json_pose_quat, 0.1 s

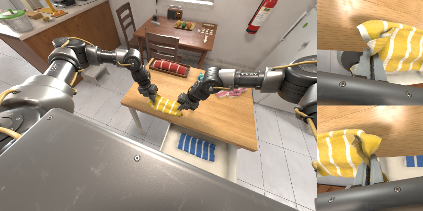R 487 28 944, 0 31 -95, 0 -95 -31, 4. L 486 214 944, 0 -31 -95, 1 -95 31, 4. Base. Camera 116 26 1520, 50 20 -84, 37 -93 0
{"right": {"position": [0.487, 0.028, 0.944], "rotation": [0.154, -0.988, -0.001, 0.000], "gripper": 0.004}, "left": {"position": [0.486, 0.214, 0.944], "rotation": [0.156, 0.988, 0.003, 0.000], "gripper": 0.004}, "base": [0.000, 0.000, 0.000]}

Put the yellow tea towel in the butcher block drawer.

{"right": {"position": [0.483, 0.020, 0.945], "rotation": [0.155, -0.988, -0.002, -0.001], "gripper": 0.000}, "left": {"position": [0.482, 0.206, 0.945], "rotation": [0.156, 0.988, 0.003, 0.001], "gripper": 0.000}}
